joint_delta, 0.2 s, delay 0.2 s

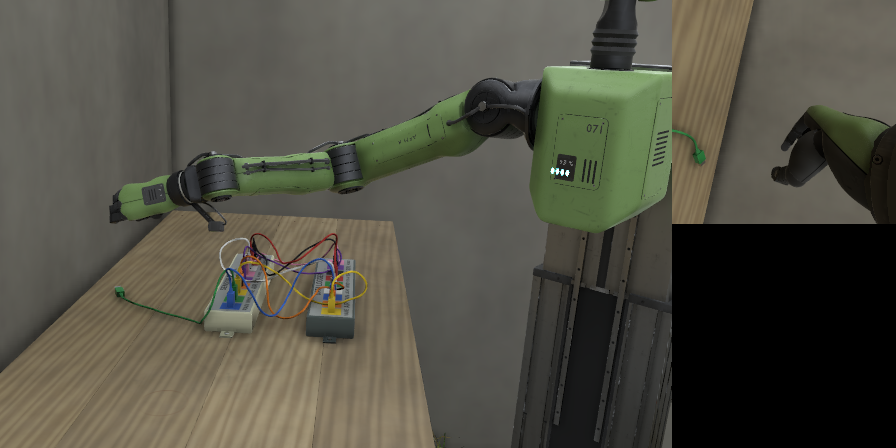R joints 7 63 82 -58 0, 468 -719 188, -17 -87 -46, 98 -21 2, 17, tips 15 25 124, 15 68 125, 7 44 74, -10 40 66. Torso joints 730. Base. Camera 1141 399 543, -73 -63 -27, -67 74 4

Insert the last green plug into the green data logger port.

R496503503499505500t500500500i500500500m500500500r500500500 B561497436
